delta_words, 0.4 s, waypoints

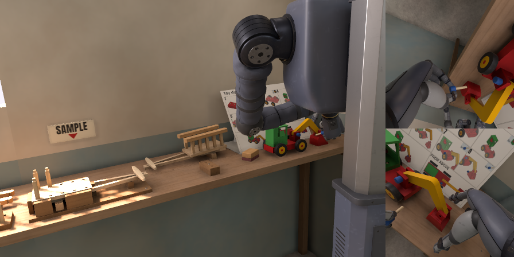R 568 363 1339, -14 98 -11, -61 0 80, 96, tips 15 -13 123, 24 104 125, 6 106 125, -10 40 66, -21 38 59. L 522 355 1230, 18 35 92, -24 -89 39, 2, tips 15 -35 124, 16 -60 125, 6 -45 63, -10 -42 56, -22 -42 51. Base. Camera 443, -2 24 97, 100 7 0

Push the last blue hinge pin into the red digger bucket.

R right 0 close 1t500500500i500502500m500500500r500500500l500500500 L right 34 down 17 away 20 tipaway 14 cw 7 tipleft 7 close 2t502488496i502511496m500500500r500500500l501501501 B500500500
